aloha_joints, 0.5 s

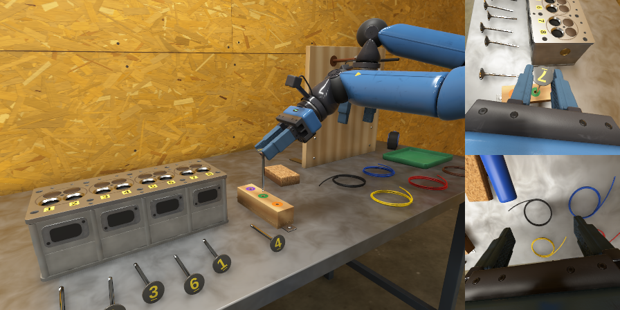R joints -32 24 83 1 -102 -145, 519 61 1031, 7 6 -100, -5 -100 -7, 94. L joints 2 2 91 -53 -80 -102, 491 403 999, 19 79 -58, 97 -23 -1, 31. Torso joints 845. Camera 5 764 1159, 84 -48 -27, -50 -86 -3
[0.029, 0.035, 1.592, -0.927, -1.394, -1.777, 0.32, -0.556, 0.426, 1.448, 0.017, -1.779, -2.531, 1.00, 0.845]

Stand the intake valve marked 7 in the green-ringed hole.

[0.035, 0.030, 1.587, -0.927, -1.383, -1.772, 0.23, -0.556, 0.426, 1.448, 0.017, -1.779, -2.531, 1.00, 0.845]
